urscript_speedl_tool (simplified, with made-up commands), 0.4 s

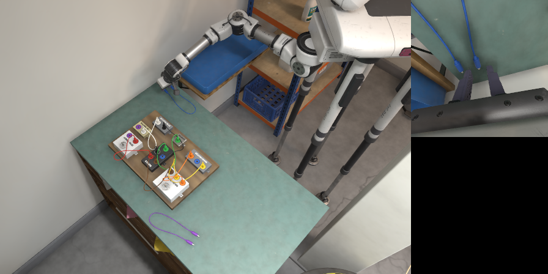R -177 1342 1161, -25 92 30, -77 -1 -63, 28. Base. Camera 1385, 2 84 54, 100 -2 0

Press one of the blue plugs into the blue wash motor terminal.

speedl(in_tool([0.010, -0.002, 0.014, 0.00, -0.37, 0.00]), a=5)
rq_move(189)
set_base([0.000, 0.000, 0.000])
